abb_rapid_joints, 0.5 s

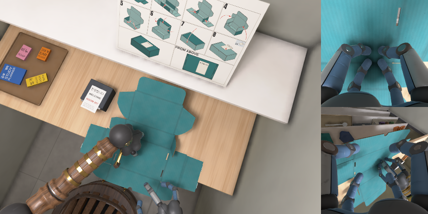R joints 79 -18 -29 108 34 -109 -98, 430 -274 80, 32 64 -70, 46 54 71, 100, tips 0 -60 179, 60 0 179, 0 60 179, -60 0 179. L joints -45 23 19 68 -8 -90 -15, 603 -94 21, 0 1 -100, -73 68 1, 31, tips 0 26 179, 25 0 179, 0 -25 179, -25 0 179. Torso joints 564. Base. Camera 573 -262 1134, 21 8 -97, 35 -94 0
T_ROB_R: MoveAbsJ [79.4,-18.4,-28.9,107.9,34.4,-109.4,-97.5], vmax, fine, tool0;
T_ROB_R: g_MoveTo 99.8;
T_ROB_R: Set_thumb [0.0,-59.6,178.6];
T_ROB_R: Set_index [59.7,0.0,178.6];
T_ROB_R: Set_middle [0.0,59.7,178.6];
T_ROB_R: Set_ring [-59.8,0.2,178.8];
T_ROB_L: MoveAbsJ [-45.1,23.2,19.0,67.8,-7.6,-90.0,-15.4], vmax, fine, tool0;
T_ROB_L: g_MoveTo 30.8;
T_ROB_L: Set_thumb [0.0,25.8,178.8];
T_ROB_L: Set_index [24.7,-0.1,178.6];
T_ROB_L: Set_middle [-0.1,-24.6,178.6];
T_ROB_L: Set_ring [-25.2,0.4,178.7];
Set_torso [564.3];
Set_base [0.0,0.0,0.0];

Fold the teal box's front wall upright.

T_ROB_R: MoveAbsJ [76.8,-22.1,-26.6,103.9,32.3,-100.3,-103.9], vmax, fine, tool0;
T_ROB_R: g_MoveTo 100.0;
T_ROB_R: Set_thumb [0.0,-59.8,178.7];
T_ROB_R: Set_index [60.0,0.0,178.7];
T_ROB_R: Set_middle [0.0,60.0,178.7];
T_ROB_R: Set_ring [-60.1,0.1,178.9];
T_ROB_L: MoveAbsJ [-44.9,23.0,19.0,66.3,-7.6,-88.3,-15.5], vmax, fine, tool0;
T_ROB_L: g_MoveTo 38.5;
T_ROB_L: Set_thumb [0.0,26.1,179.9];
T_ROB_L: Set_index [29.6,-0.5,179.8];
T_ROB_L: Set_middle [0.9,-31.7,181.6];
T_ROB_L: Set_ring [-29.3,-1.8,180.6];
Set_torso [563.0];
Set_base [0.0,0.1,0.0];
